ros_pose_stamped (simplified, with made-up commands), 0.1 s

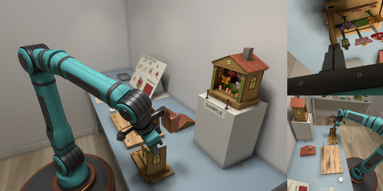R 344 -486 118, 32 -4 -95, 11 99 0, 1. Camera 65 -889 587, 46 78 -44, 85 -52 -3
pose: {position: {x: 0.3443, y: -0.4863, z: 0.1180}, orientation: {x: 0.056, y: 0.985, z: -0.011, w: 0.162}}
gripper: {position: 0.0009}

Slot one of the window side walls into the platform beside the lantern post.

pose: {position: {x: 0.3442, y: -0.4871, z: 0.1176}, orientation: {x: 0.056, y: 0.985, z: -0.011, w: 0.162}}
gripper: {position: 0.0149}
